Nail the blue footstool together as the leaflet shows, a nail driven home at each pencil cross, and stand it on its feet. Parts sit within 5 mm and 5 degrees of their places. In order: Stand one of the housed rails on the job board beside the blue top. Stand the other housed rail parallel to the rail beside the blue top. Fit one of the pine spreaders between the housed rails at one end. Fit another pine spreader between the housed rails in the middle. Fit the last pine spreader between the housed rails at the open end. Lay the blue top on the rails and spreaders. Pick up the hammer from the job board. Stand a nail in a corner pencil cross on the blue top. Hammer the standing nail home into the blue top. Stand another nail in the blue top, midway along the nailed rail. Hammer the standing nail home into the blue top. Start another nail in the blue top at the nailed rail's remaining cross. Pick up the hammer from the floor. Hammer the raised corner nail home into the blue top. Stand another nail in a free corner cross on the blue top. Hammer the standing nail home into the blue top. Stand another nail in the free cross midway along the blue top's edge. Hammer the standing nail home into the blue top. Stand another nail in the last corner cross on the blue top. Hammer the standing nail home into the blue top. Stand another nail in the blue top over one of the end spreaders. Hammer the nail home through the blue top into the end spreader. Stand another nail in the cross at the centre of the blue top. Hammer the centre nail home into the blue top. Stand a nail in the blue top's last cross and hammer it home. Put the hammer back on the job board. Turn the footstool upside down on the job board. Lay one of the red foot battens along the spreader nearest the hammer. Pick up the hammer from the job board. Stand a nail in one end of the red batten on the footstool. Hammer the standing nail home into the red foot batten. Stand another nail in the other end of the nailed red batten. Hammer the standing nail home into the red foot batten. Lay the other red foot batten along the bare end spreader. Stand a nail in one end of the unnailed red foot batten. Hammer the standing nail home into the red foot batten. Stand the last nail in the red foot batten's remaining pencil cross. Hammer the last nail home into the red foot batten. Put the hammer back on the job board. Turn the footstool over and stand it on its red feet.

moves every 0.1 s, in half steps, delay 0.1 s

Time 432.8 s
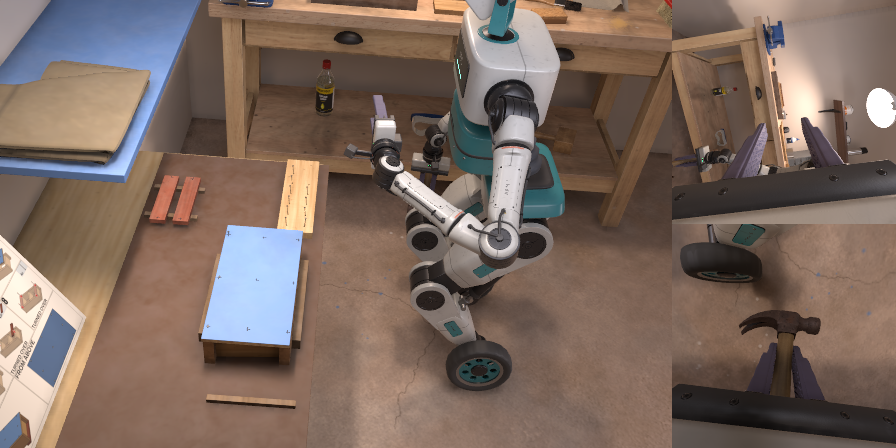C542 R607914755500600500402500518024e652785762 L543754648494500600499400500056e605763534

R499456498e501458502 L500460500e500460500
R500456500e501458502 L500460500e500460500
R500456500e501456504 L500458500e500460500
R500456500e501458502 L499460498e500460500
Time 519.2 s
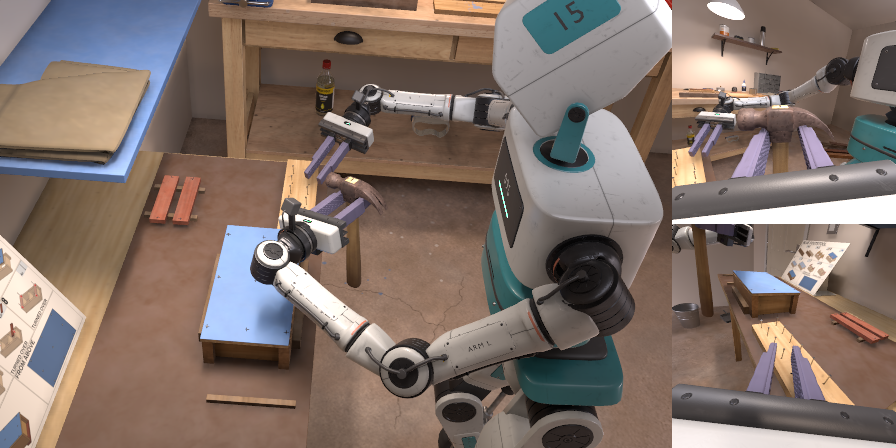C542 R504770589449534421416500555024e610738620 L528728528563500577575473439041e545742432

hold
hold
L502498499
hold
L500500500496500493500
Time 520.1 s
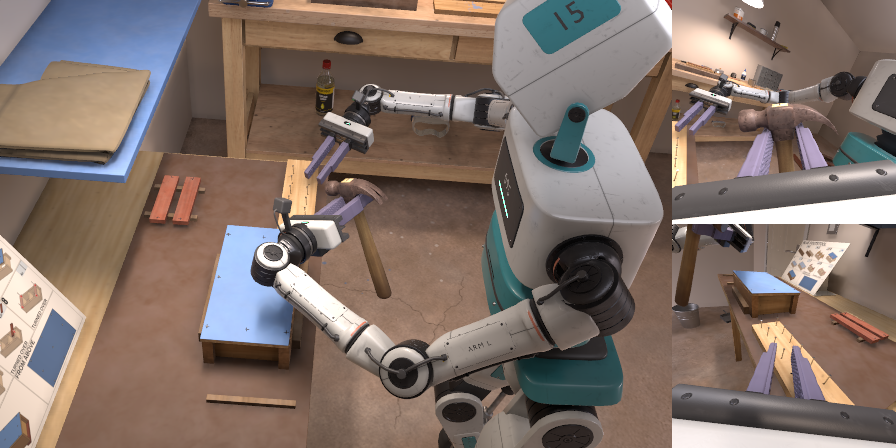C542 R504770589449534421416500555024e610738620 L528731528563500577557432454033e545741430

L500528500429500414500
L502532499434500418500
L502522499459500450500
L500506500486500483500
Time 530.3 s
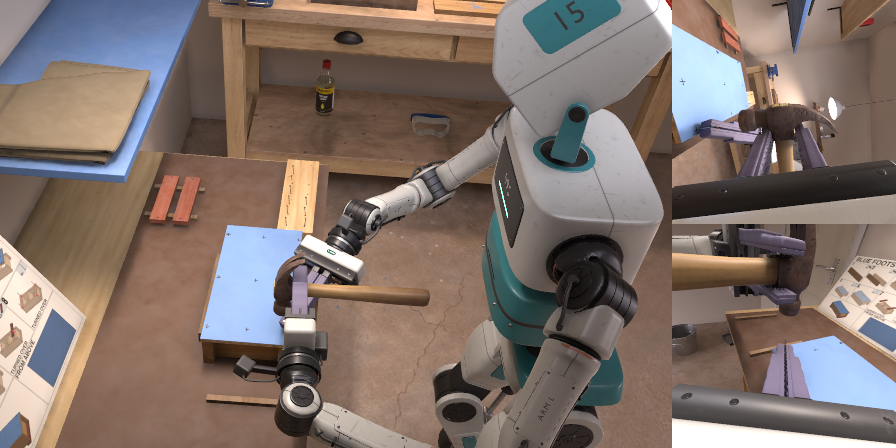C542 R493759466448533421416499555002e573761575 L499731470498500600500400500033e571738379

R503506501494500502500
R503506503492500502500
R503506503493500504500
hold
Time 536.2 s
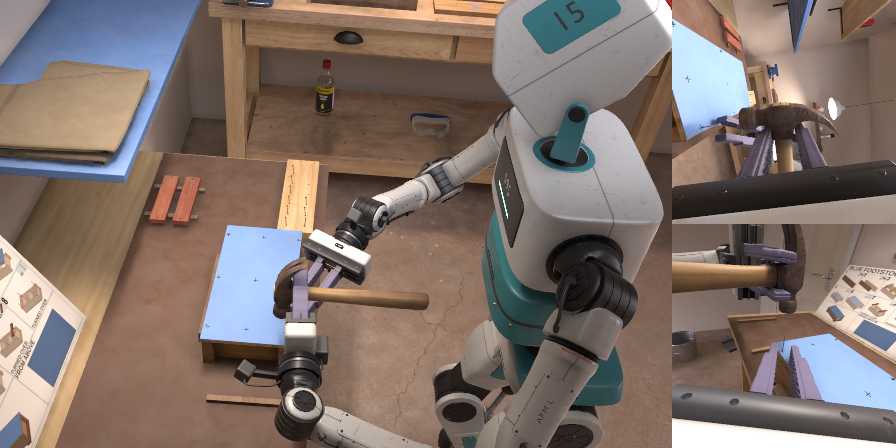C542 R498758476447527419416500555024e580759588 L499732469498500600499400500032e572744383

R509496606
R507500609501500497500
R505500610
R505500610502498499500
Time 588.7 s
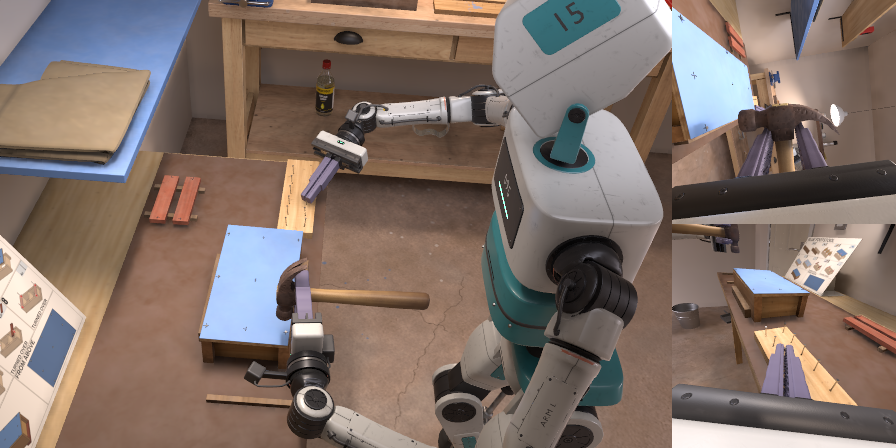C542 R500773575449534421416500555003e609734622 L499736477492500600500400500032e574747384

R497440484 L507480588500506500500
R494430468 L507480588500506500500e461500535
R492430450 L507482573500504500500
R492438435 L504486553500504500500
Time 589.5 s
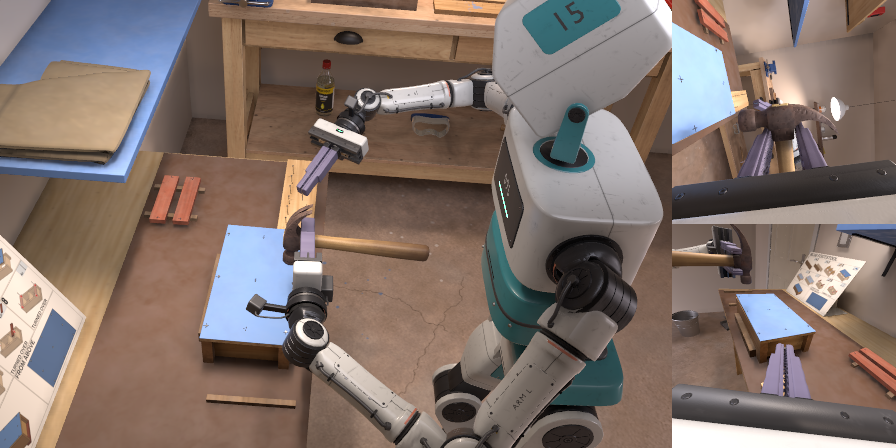C542 R497753551449534421416500554003e603729624 L501730501499500600500400500032e564748394

R487502393
R487502393 L500498500
R485502394
R487502399
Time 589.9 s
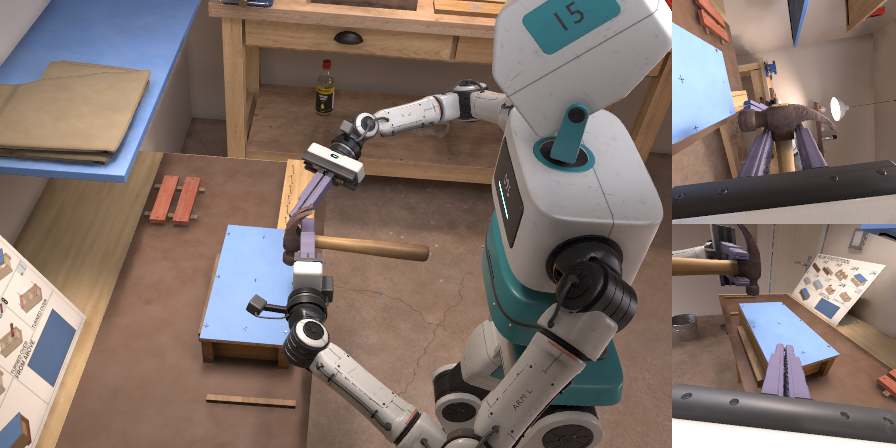C542 R494754528449534421416499554003e591734619 L501731501499500600500400500032e564748394

R490502415
R492502435
R495502466
R499502490
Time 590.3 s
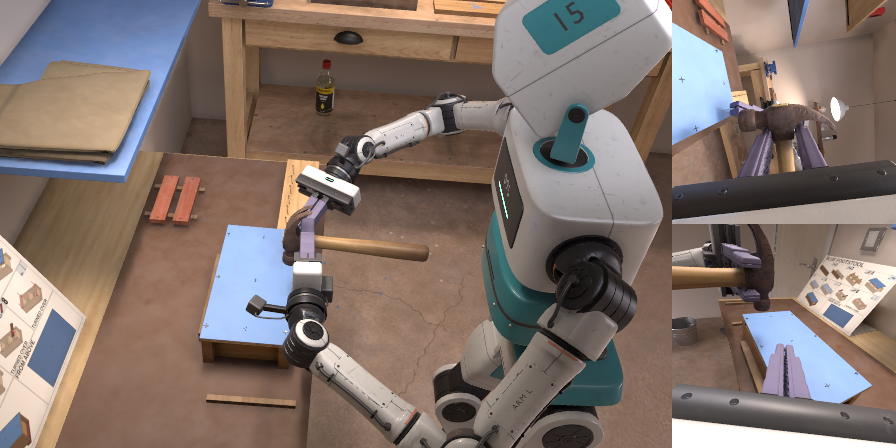C542 R492754511449534421416499554003e583738613 L501731501499500600500400500032e564748394

hold
hold
R503500484500500500505
R508502466
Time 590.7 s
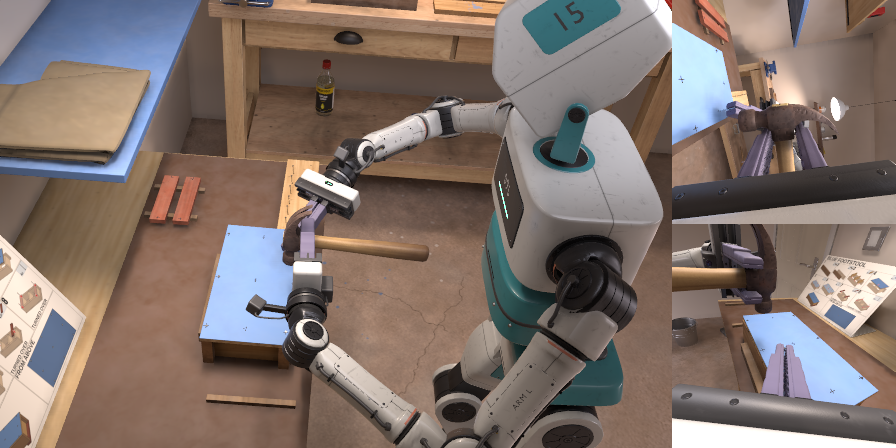C542 R492754509449534421416500554003e582739612 L501731501499500600500400500032e564748394

R512504452
R513504448499500498500
R511506455
R508508466
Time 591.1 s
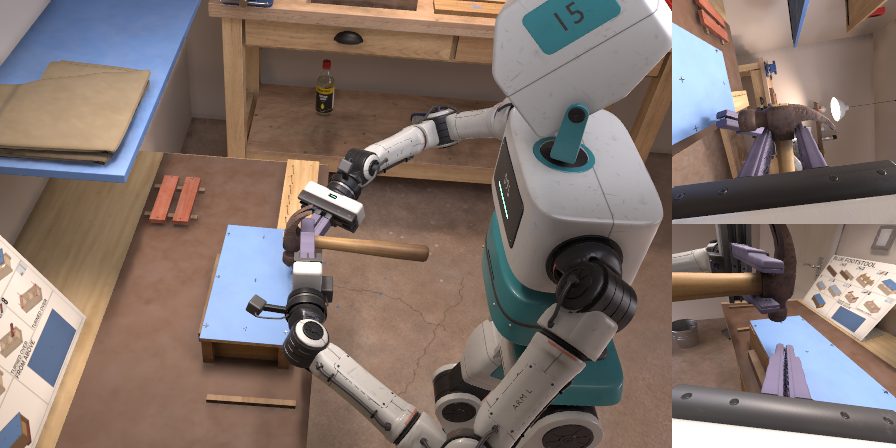C542 R494755499449534421416500555003e579744607 L501731501499500600500400500032e564748394

R505508482
R503504495
R503504501
R503506503
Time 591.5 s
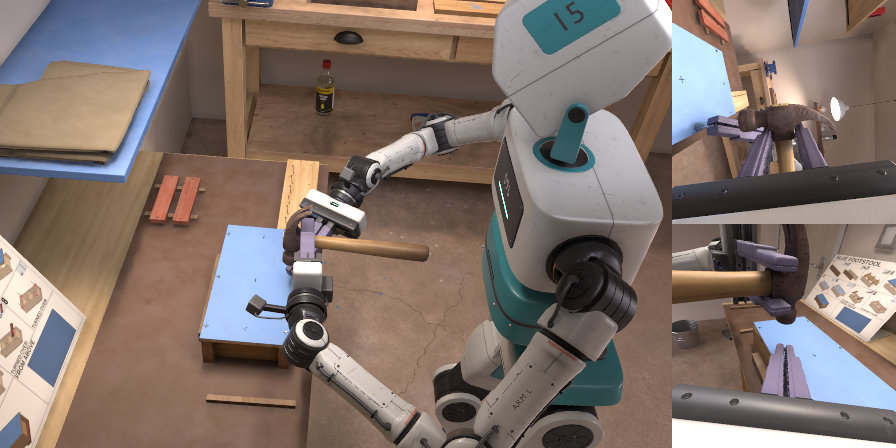C542 R495756497449534421416500555003e579745605 L501731501499500600500400500032e564748394

R503510501
R501516502
R501520502
R503524503
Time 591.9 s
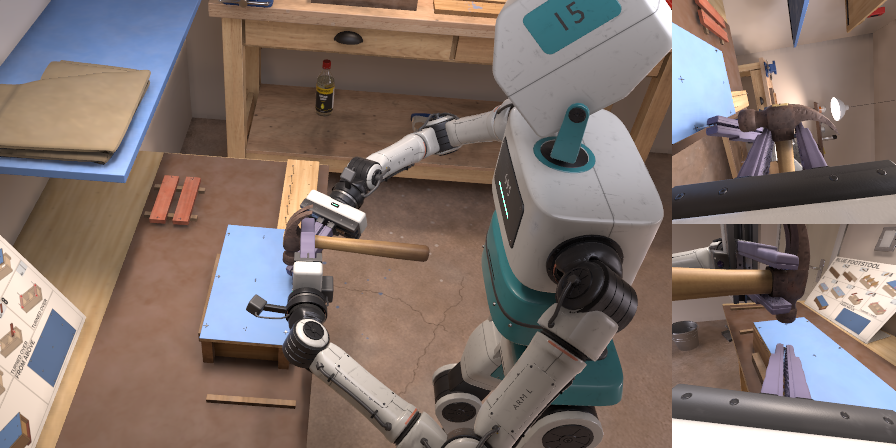C542 R495757497448532421416500555004e580746605 L501730501499500600500400500032e564748394

R503524503503498497505
R503524501
R501520502503500497500
R501512502503500497505
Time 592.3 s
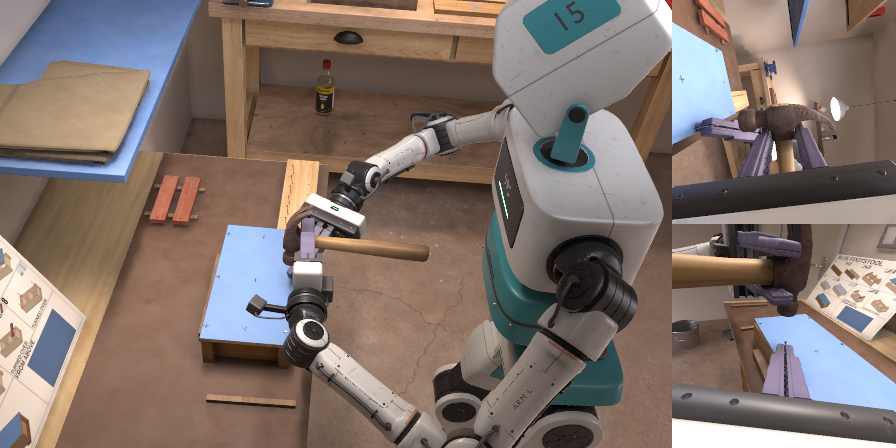C542 R495759497449533421416500554002e580746605 L501731501499500600500400500032e564748394

hold
hold
hold
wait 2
L505432496531502518500
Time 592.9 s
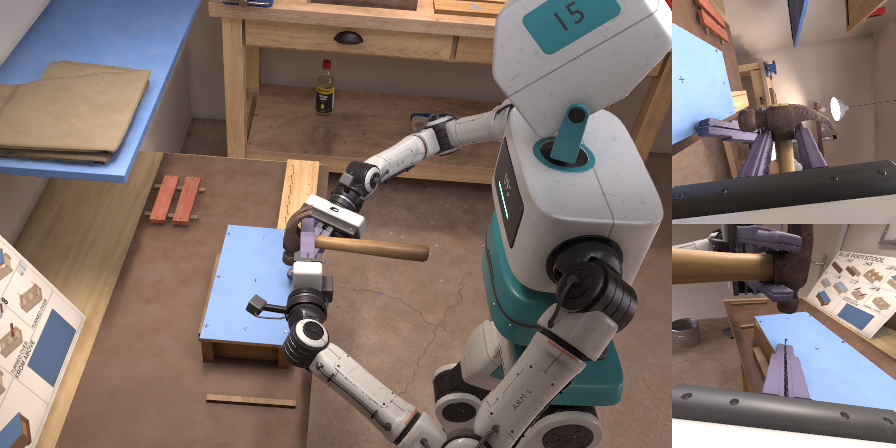C542 R495760497449534421416500554002e580746605 L501731501499500600500400500032e564748394

L508378493556502532500
L506408494541500525500
L500490500511500503500
L486640517470500465500e510496480
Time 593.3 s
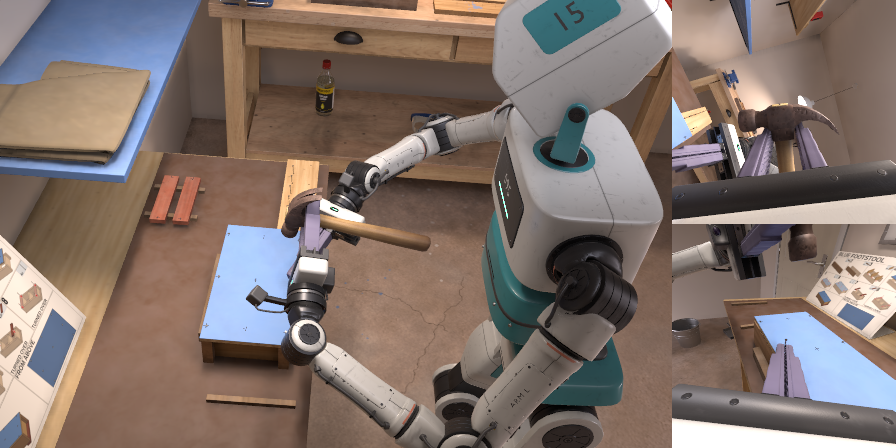C542 R495760497449534421416500554002e580746605 L502715500501474597514404474032e566754402

L479730528448500441500e507490475
L495550504489498487500e504498492
L517316480539498544500e492502515
R500502500 L519314479539500544500e489502518
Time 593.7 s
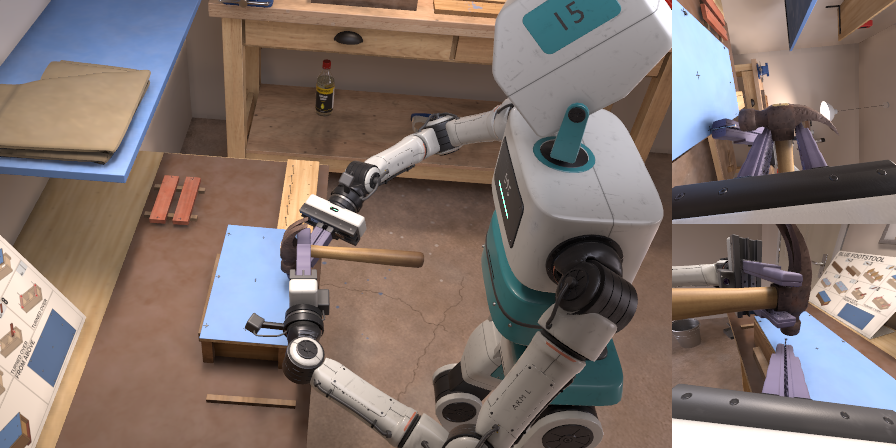C542 R495760497450534421416501554002e580745606 L501723501499479598508402480032e567754401

L508450493510502512500e494500506
L485640517473500467500e510500486
L477732526450500442500e507494481
L497548503490500488500e505500494
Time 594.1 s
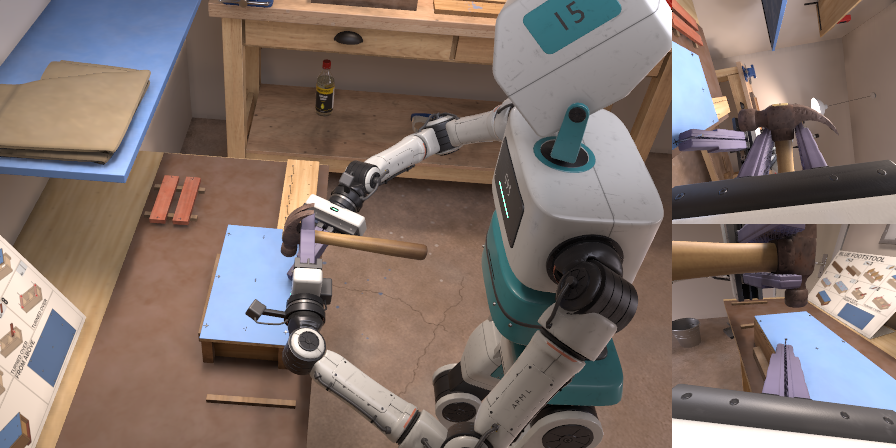C542 R495760497450534421416500554002e580745605 L500741503498493600492401492032e567754400

L516328478533500544500e494500508
L511380482509500529500e488478481
L498546494462498487500
L491586497464498478500
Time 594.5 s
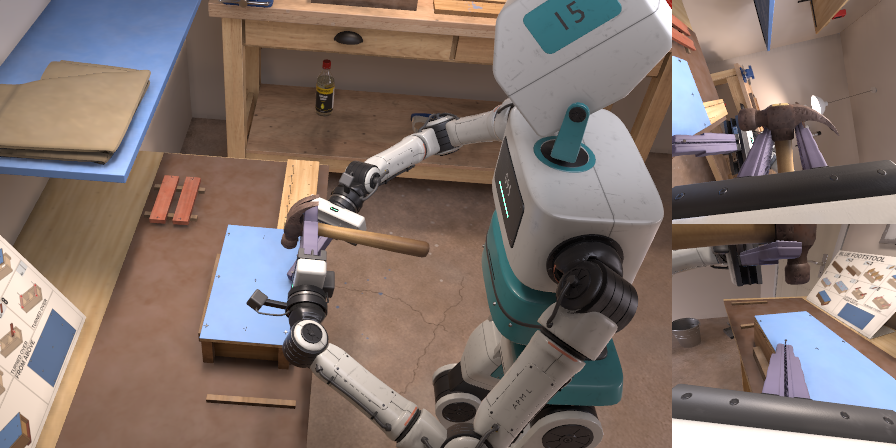C542 R495760497450534421416500554002e580746605 L501728501498494600504400494032e565749395

L495534497
hold
hold
L508430504536502514500
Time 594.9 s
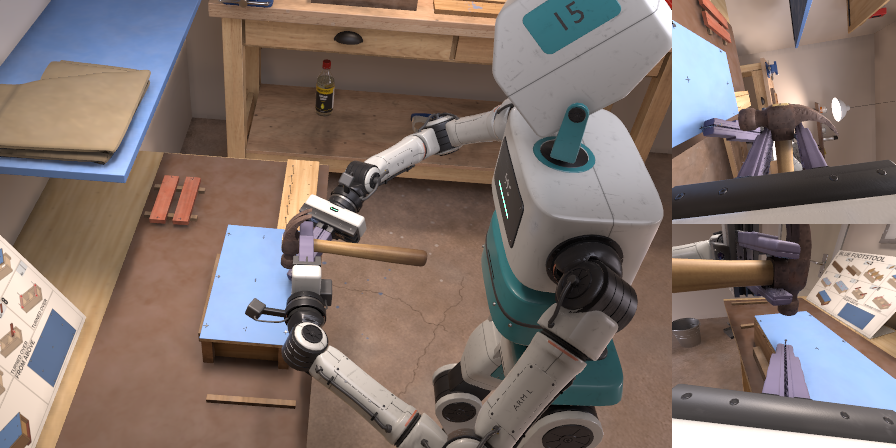C542 R495760497450534421416501554002e580745605 L501732500498500600500400500032e564748394

L514372506564504524500
L511404503547502516500
L501490502513500500500
L485644517472500465500e515500481
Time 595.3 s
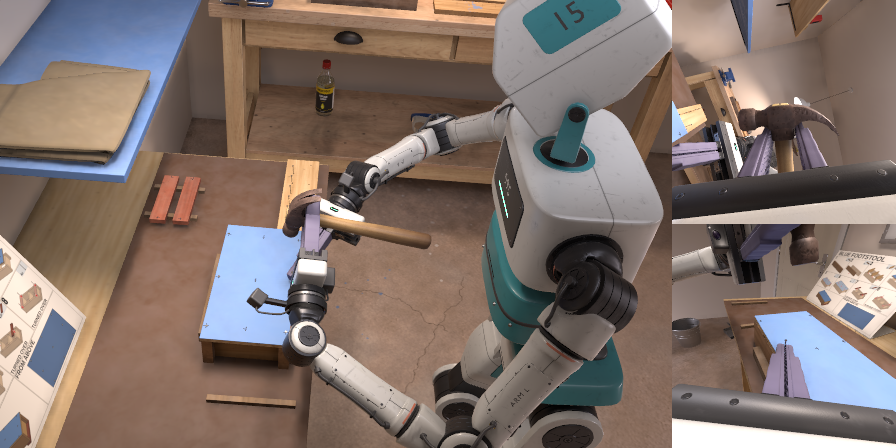C542 R495760497450534421416501554002e580745605 L503716501501471596510405471032e567756404

L479732528450500442500e510492472
L497548505490500488500e506500492
L514334479530498543500e492498509
L510382478504500532500
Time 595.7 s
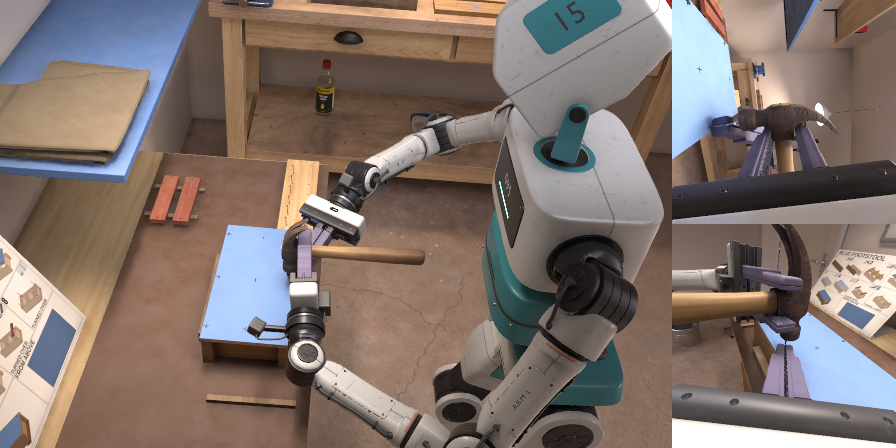C542 R495760497450534421416501554002e580745606 L501725502499477597503403477032e568755402

L498544488455500496500
L489586491460498486500
L494534495486498494500
hold
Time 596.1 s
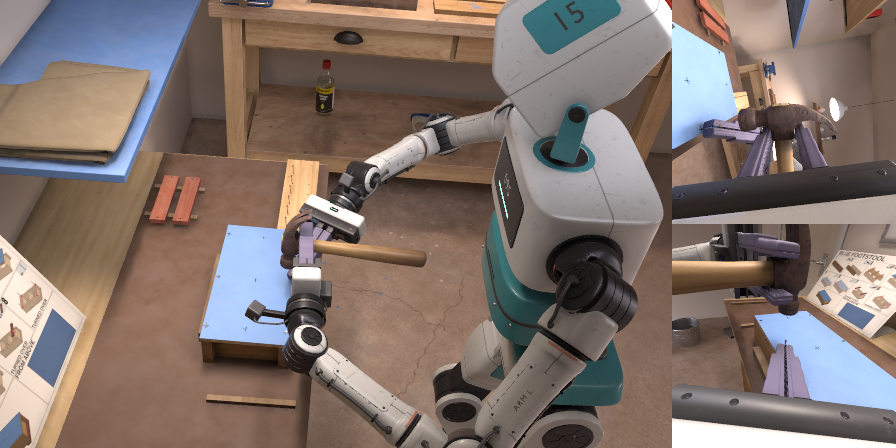C542 R495760497450534421416501554002e580745606 L501733500498499600500400499032e565749394

hold
R500500500500502500512
hold
hold
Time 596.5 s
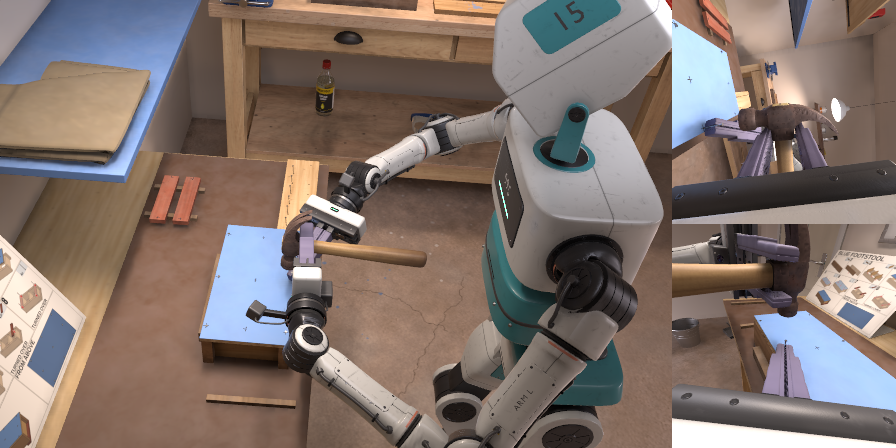C542 R495760497449534421416501555002e580746605 L501733500498500600500400500032e565748394

hold
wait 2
R503500501
R512494517
R522486537500500500509
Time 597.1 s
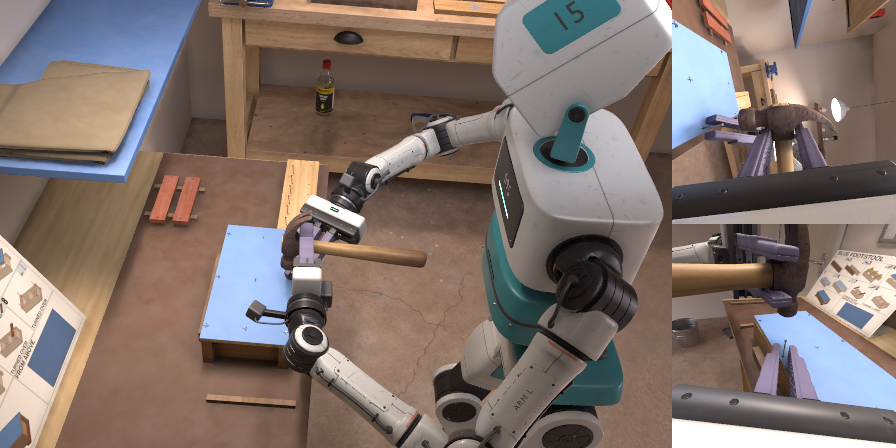C542 R496760498449534421416501554014e582745607 L501733500498500600500400500032e565748394

R524482562
R519486580500498500510
R513492594
R508498604
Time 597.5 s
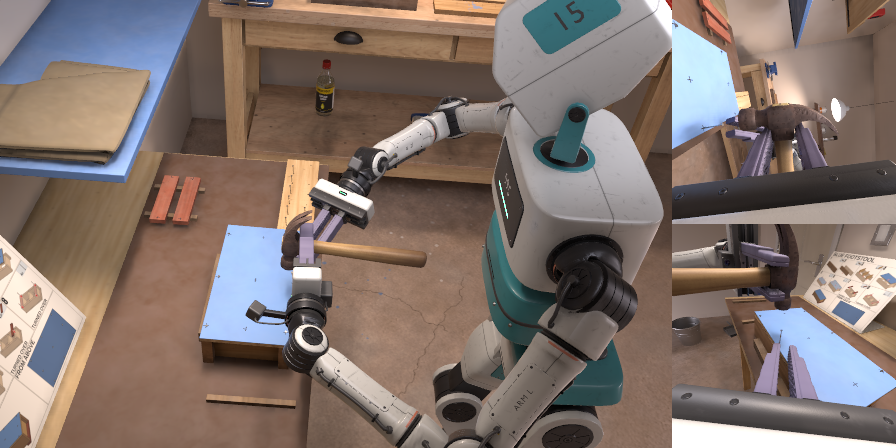C542 R500757513449535421416501554023e591734619 L501733500498500600500400500032e565748394

R505500608
R505500608
R505500608501500502500
R505500608
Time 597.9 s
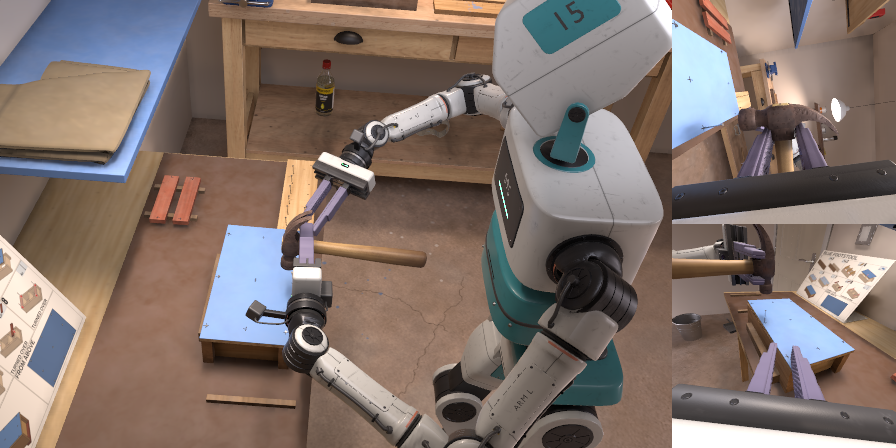C542 R501757536449535421416500554024e603726625 L501733500498500600500400500032e565748394

R506502605
R505508601
R504528591
R503546577
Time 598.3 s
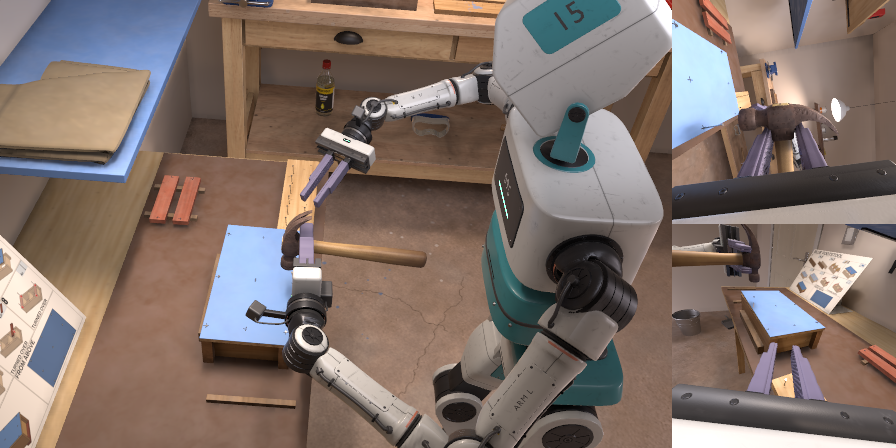C542 R502758559449535421416499554024e610722627 L501733500498500600500400500032e565748394

R503554556
R503552537
R504532518500502500500
R502512506
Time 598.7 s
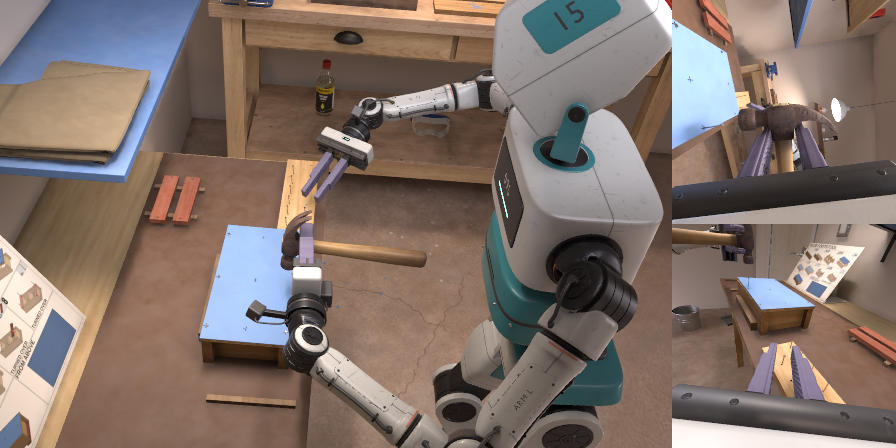C542 R503769570449534421416500554024e611728625 L501733500498500600500400500032e565748394

hold
hold
L499498503500492500500
L497500505500482500500
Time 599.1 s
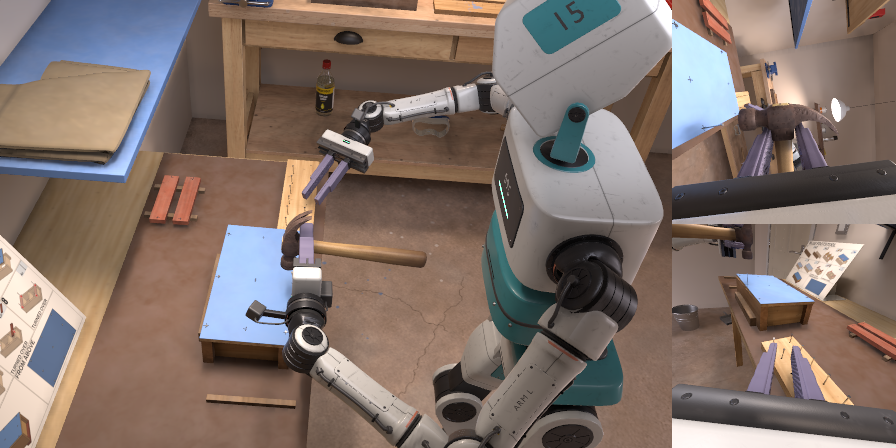C542 R503770570448534422416500555024e611728625 L501733500497500600500400500032e566749394

L498504507499474498500
L499506509499470498500
L498504507500474500500
L499500504501482502500e514492479
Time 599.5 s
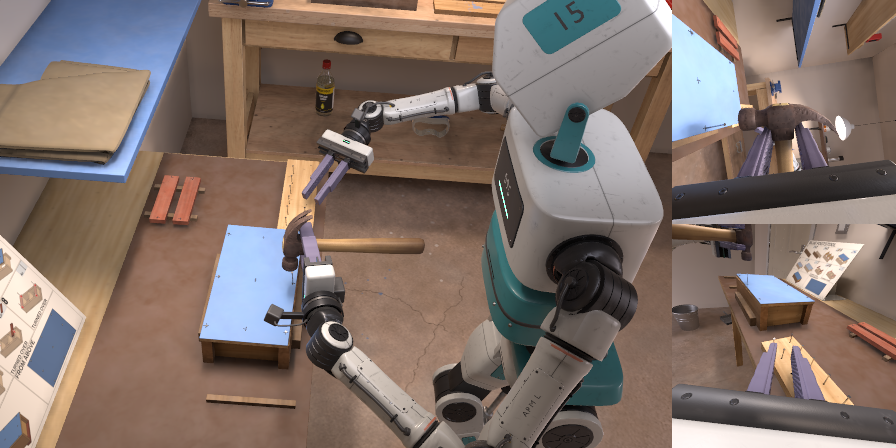C542 R503770570448534422416500555024e611728625 L500734502477501597499400501032e572750389

L499498503500490500500
L500498500
hold
hold
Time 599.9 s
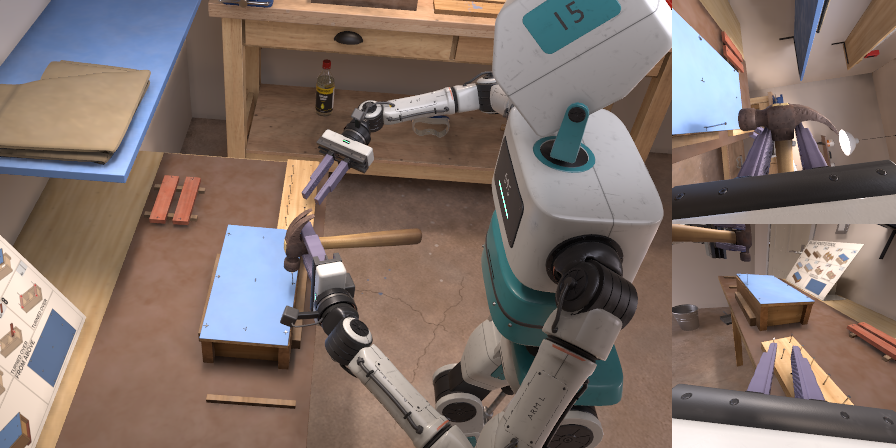C542 R503770570448534422416500555024e611728625 L500734502471501596499400501032e573748387

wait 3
L503500501
hold
hold
L500498500
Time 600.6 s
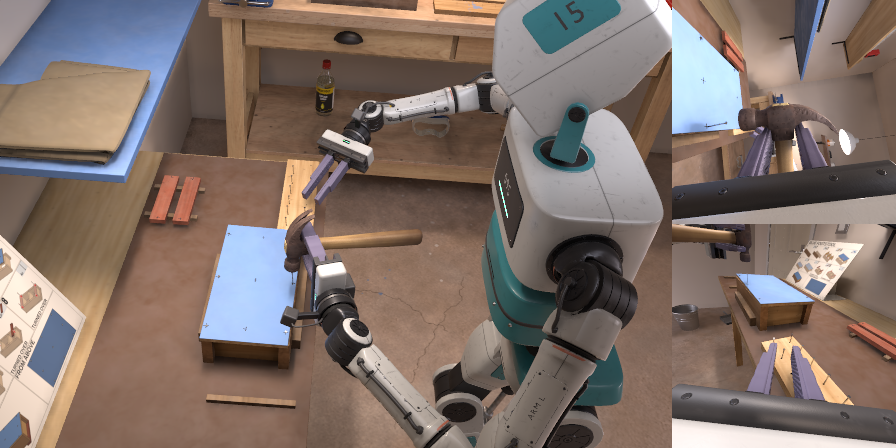C542 R503770570448534422416500555024e611728625 L500735503471501596500400501032e573748387

hold
L501454504519502513500
L504378507551504534500
L505368503556502537500
L501428497531498519500
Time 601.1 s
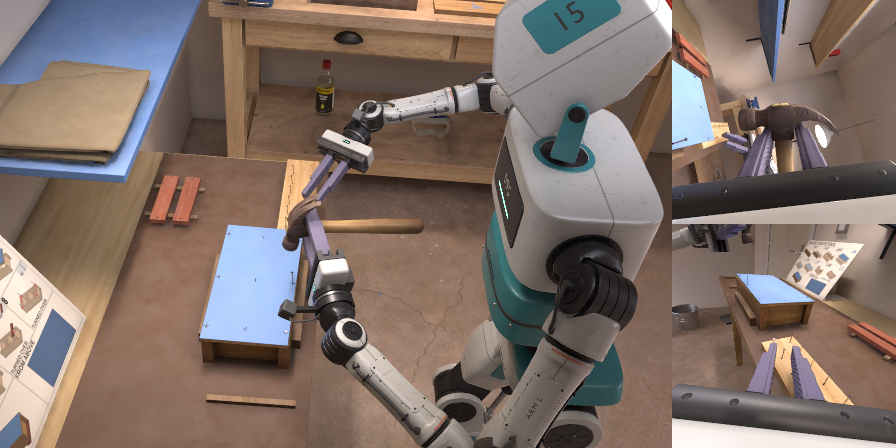C542 R503770570448534422416500555024e611728625 L501716503475470592518405474032e576761402

L491562505498498480500
L475720521469500434500e514486458
L483666514
L510408491513500527500
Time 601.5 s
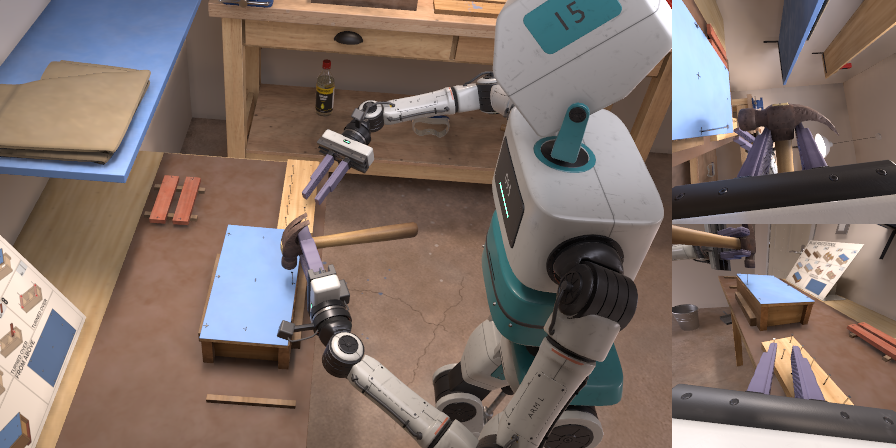C542 R503769570448534422416500555024e611728625 L497741505469486594493402482033e579761399

L524302482527500559500
L519362488518500538500
L497542503494500487500e507498487
L475716521471500436500e513486460
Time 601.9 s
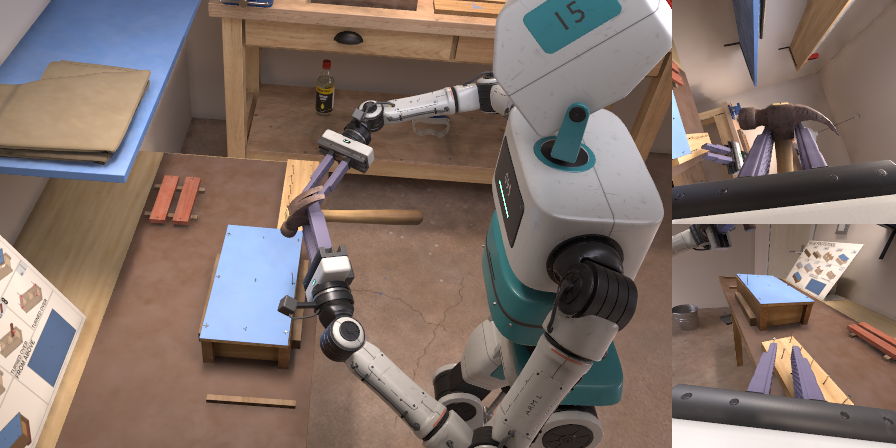C542 R503770570448534422416500555024e611728625 L500721504473472592512404475032e578761402

L483664514479500452500
L510408491513500527500
L524300482527500559500
L519362488518500538500
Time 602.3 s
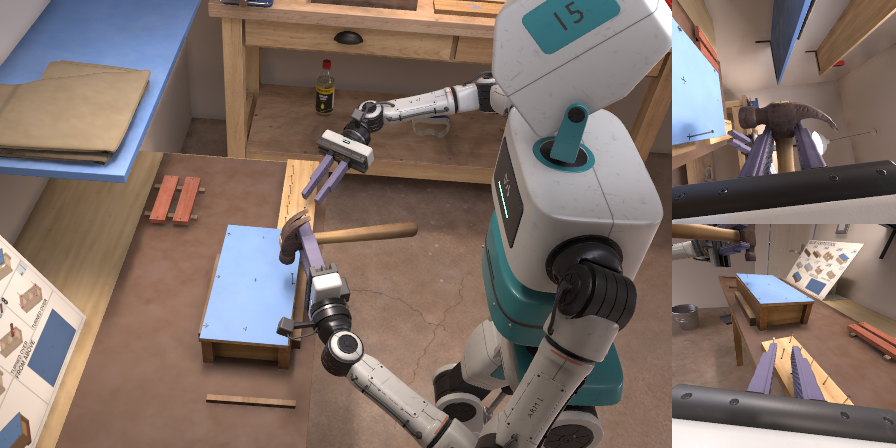C542 R503770570448534422416500555024e611728625 L500720504474470592514405473031e578762403

L497544503494500487500e504496486
L473716521469500436500e510484459
L481664514479500452500e509490474
L510406491515500527500e499508515
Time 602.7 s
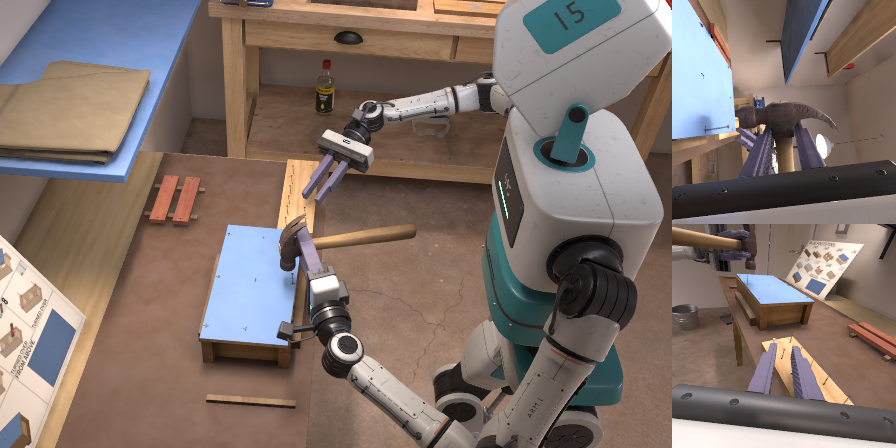C542 R503769570448534422416500555024e611728625 L497742506469486594492402483031e579761399

L523302480527500559500e488510529
L519362486517500539500e485502519
L495542504494500487500e508500493
L473716521471500436500e513490469
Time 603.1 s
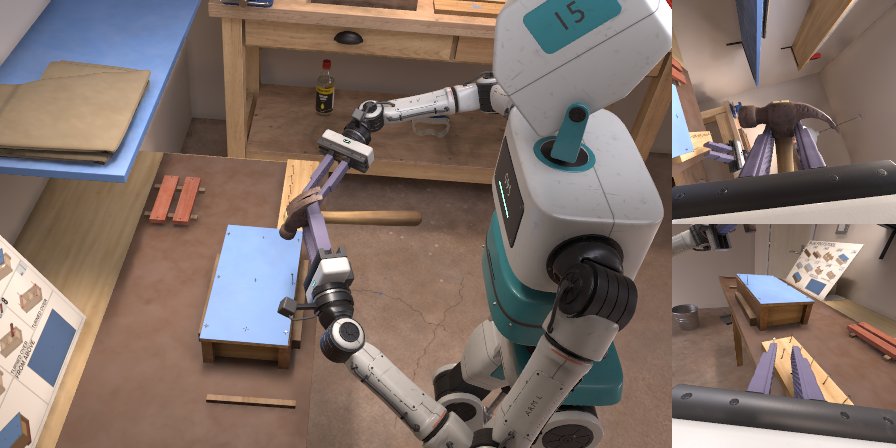C542 R503769570448534422416500555024e611728625 L500722504473473593511404475031e578761401

L483662514479500452500
L512404490515500529500
L523338480509500549500
L514472485470500510500e464432421
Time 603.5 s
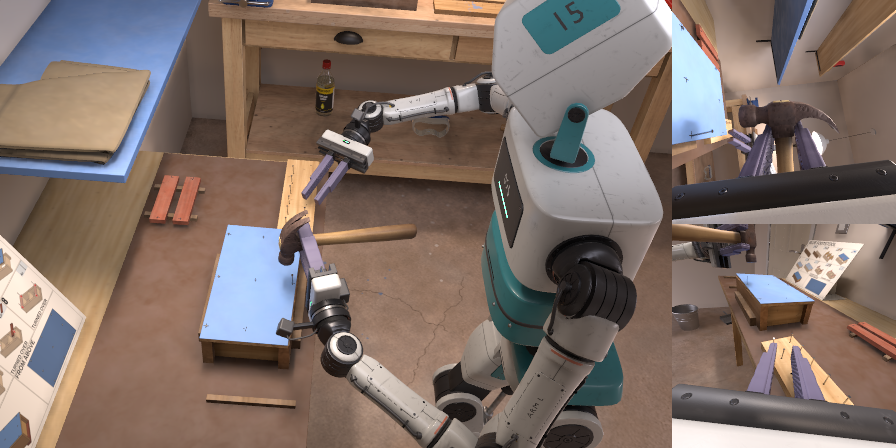C542 R503770570448534422416500555024e611728625 L500724504473477593510403479030e577760399

L501586489453498479500
L496560489476498484500
hold
L503496501498500501500
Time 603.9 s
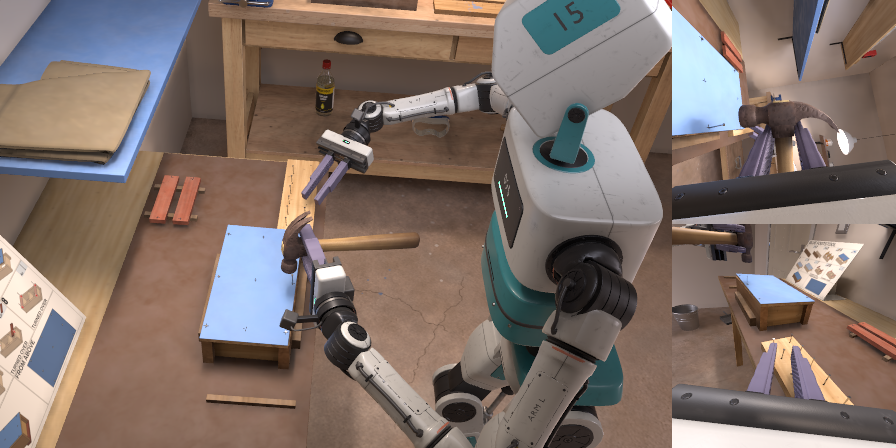C542 R503770570448534422416500555024e611728625 L500735502471499596500400499030e574750388

hold
hold
L500434500539502511500
L500382494572504521500
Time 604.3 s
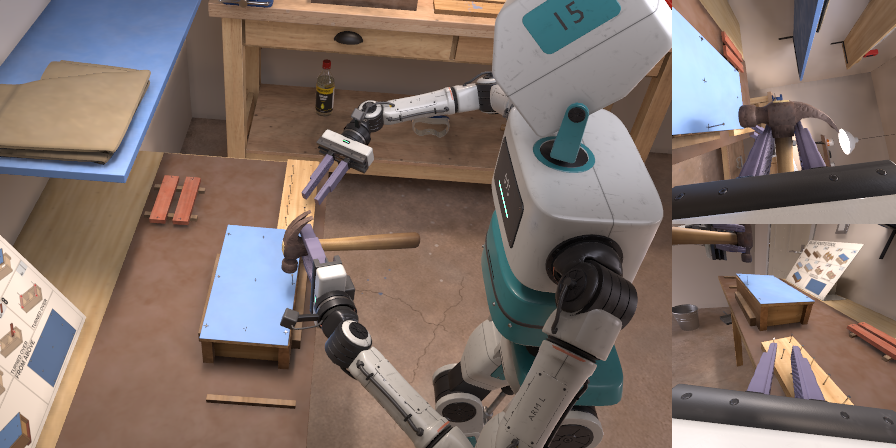C542 R503770570448534422416500555024e611728625 L500730503472489595503401489030e576754392

L498414488554500517500
L497492497516498499500
L486642515482500457500
L481732525467500431500e510486459
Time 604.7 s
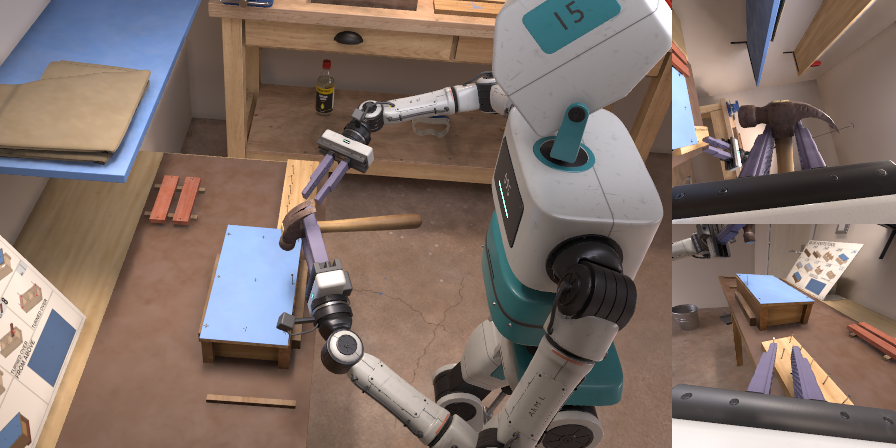C542 R503769570448534422416500555024e611728625 L498732503470475592497404473030e581763402

L497548503495500485500e505498490
L514374483517498541500e496508520
L497472499505500509500e500504506
L491650518477500453500e498484473
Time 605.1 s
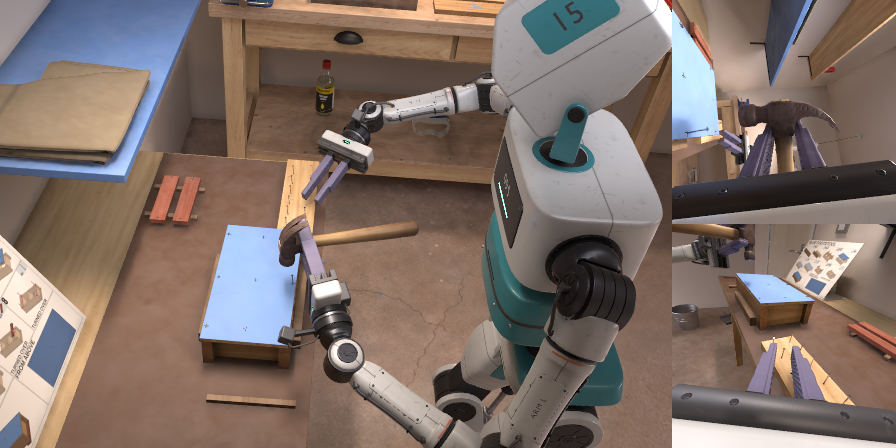C542 R503770570448534422416500555024e611728625 L498734503469477592495404474030e581762400

L500538500497500490500e508502499
L512374484518500543500e497512524
L497472499506500506500e499504504
L490652516477500453500e500486473
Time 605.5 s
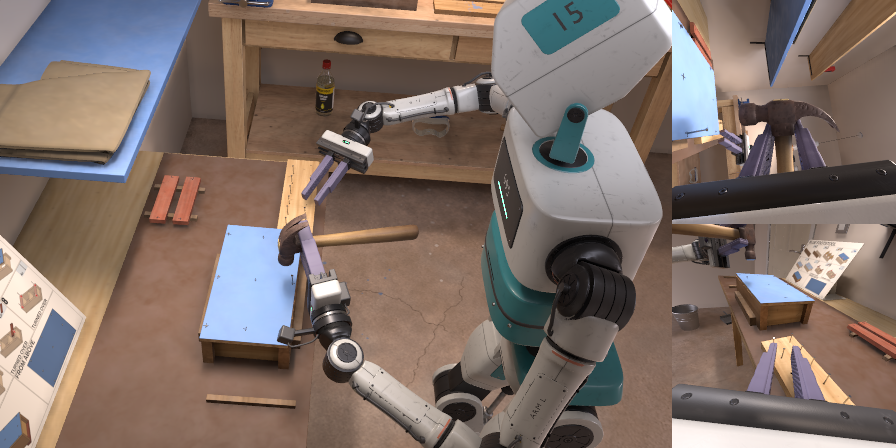C542 R503770570448534422416500555024e611728625 L498734503469477592495404474030e581762400

L500540500497500490500e510502499
L512372484517498541500e497508522
L497472497504500507500e499502503
L490654516477500453500e497486471
